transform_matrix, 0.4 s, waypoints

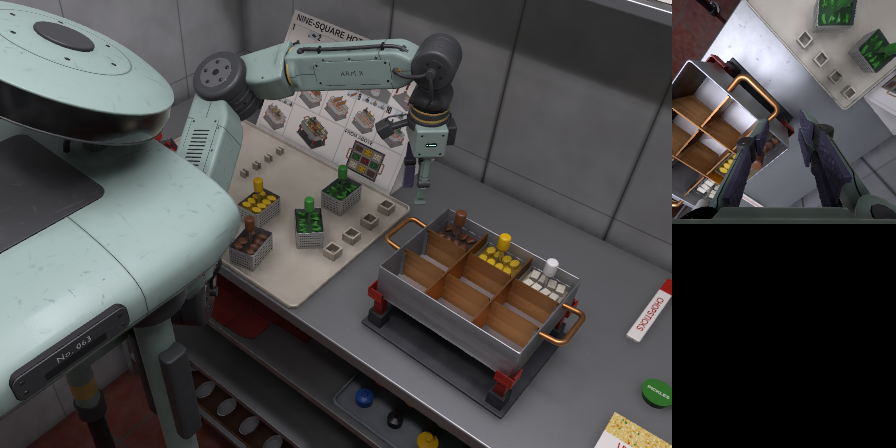R 658 -151 219, 1 0 -100, 72 70 1, 38. Base. Camera -165 -603 945, 59 45 -66, 64 -77 4
matrix: -0.696 0.718 0.011 0.658 0.718 0.696 0.001 -0.151 -0.007 0.008 -1.000 0.219; gripper: 0.038
base: 0.000 0.000 0.000

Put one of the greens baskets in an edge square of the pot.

matrix: -0.702 0.712 0.003 0.627 0.712 0.702 0.001 -0.014 -0.001 0.003 -1.000 0.185
